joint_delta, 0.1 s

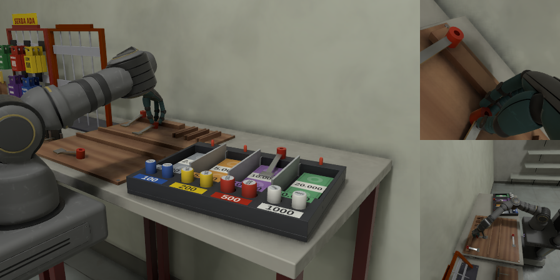R joints 17 74 84 74 -100 71 59, 602 212 30, -9 -1 -100, 100 3 -9, 13, tips 11 34 105, 19 60 107, 2 61 109. Torso joints 442. Base. Camera -234 -670 324, 76 59 -29, 61 -79 -1

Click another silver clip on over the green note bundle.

R510495501523502502513487t500509497i499497499m500493498 B500500500
